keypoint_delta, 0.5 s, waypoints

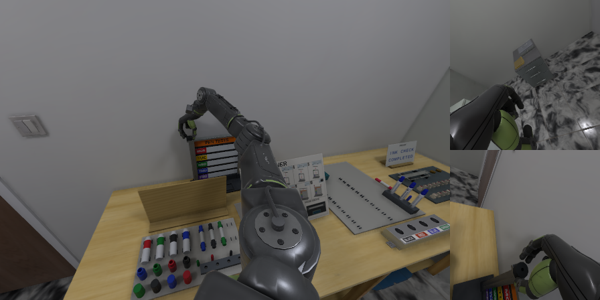R -174 351 701, 0 100 0, -91 0 41, 34, tips 14 22 124, 24 71 126, 7 72 125, -10 40 66, -21 39 59. L -683 327 -409, 3 100 1, 90 -4 43, 19, tips 17 -23 106, 17 -71 108, 6 -44 74, -10 -40 66, -21 -39 60. Base. Head -66 31. Camera 677, 0 52 85, 100 0 0

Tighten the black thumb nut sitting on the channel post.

R500500500491500505511500496t501505500i500494500m500495500r500500500l500500500 L500500500504499502496500498t500500500i500500500m500500499r500499499l500500500 B500500500 E501500
